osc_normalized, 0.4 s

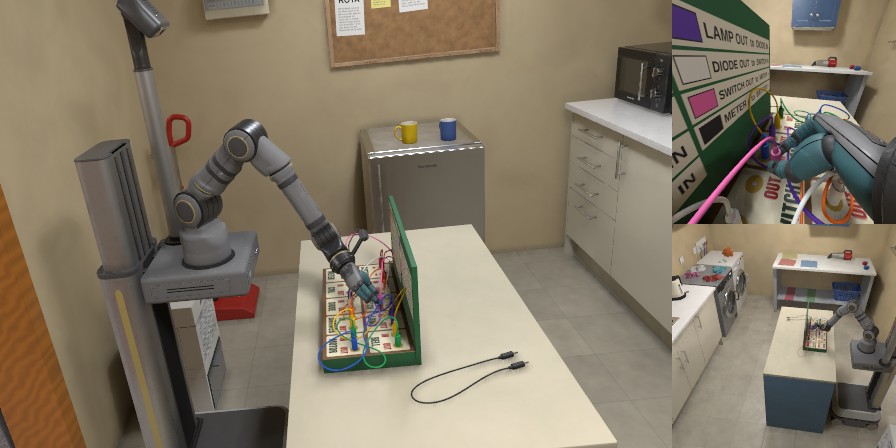R 514 -258 70, 67 -18 -72, -18 -98 8, 3, tips 13 28 104, 13 48 105, 6 37 53. Base. Camera 452 -1464 756, -2 93 -37, 100 -2 -9

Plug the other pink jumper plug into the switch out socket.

[0.055, 0.034, 0.121, 0.000, 0.000, 0.000, 1.00, 0.000, 0.000, 0.000, 0.000, 0.000, 0.000, 0.000, 0.000, 0.000, 0.000, 0.000, 0.000]
